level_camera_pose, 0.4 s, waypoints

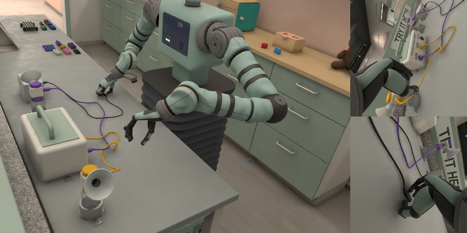R -262 708 1346, -24 94 25, -72 0 -70, 15, tips 14 20 91, 14 59 92, 6 37 62. L -54 557 791, -22 94 -25, 96 17 -21, 26, tips 12 -20 105, 18 -59 105, 4 -59 105. Base. Camera 708, 6 51 86, 99 -11 0
R434677586476594525428500430015t500500500i500500500m500500500 L487639448478594475596517479026t500500500i500500500m500500500 B500500500

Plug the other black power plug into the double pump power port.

R434678586477594524428500430015i500502500 L486639448478594474596517479026
